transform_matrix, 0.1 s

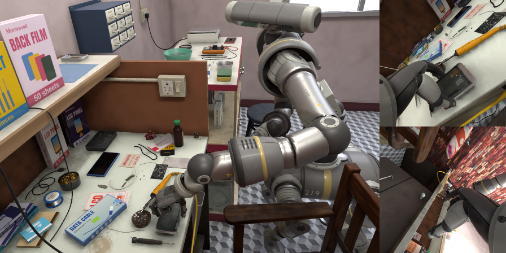R 408 240 758, 98 18 -7, -18 98 0, 53, tips 13 -5 104, 13 84 105, 5 37 62, -9 34 55, -18 33 51. L 560 602 783, 1 1 -100, -100 -1 -1, 58, tips 13 -3 104, 20 -73 105, 5 -73 105, -8 -35 48, -18 -34 44. Camera 370 1133 1386, 19 -84 -50, -98 -19 -6
right matrix: -0.070 -0.176 0.982 0.408 -0.014 0.984 0.175 0.240 -0.997 -0.002 -0.071 0.758; gripper: 0.053; thumb: 0.013 -0.005 0.104; index: 0.013 0.084 0.105; middle: 0.005 0.037 0.062; ring: -0.009 0.034 0.055; little: -0.018 0.033 0.051
left matrix: 0.010 -1.000 0.009 0.560 -1.000 -0.010 0.005 0.602 -0.005 -0.010 -1.000 0.783; gripper: 0.058; thumb: 0.013 -0.003 0.104; index: 0.020 -0.073 0.105; middle: 0.005 -0.073 0.105; ring: -0.008 -0.035 0.048; little: -0.018 -0.034 0.044

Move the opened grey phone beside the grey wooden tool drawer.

right middle: 0.005 0.036 0.063; little: -0.018 0.032 0.051
left matrix: 0.011 -1.000 0.009 0.560 -1.000 -0.011 0.004 0.602 -0.004 -0.009 -1.000 0.792; gripper: 0.043; thumb: 0.014 -0.016 0.104; index: 0.020 -0.065 0.105; middle: 0.005 -0.067 0.105; little: -0.018 -0.035 0.043
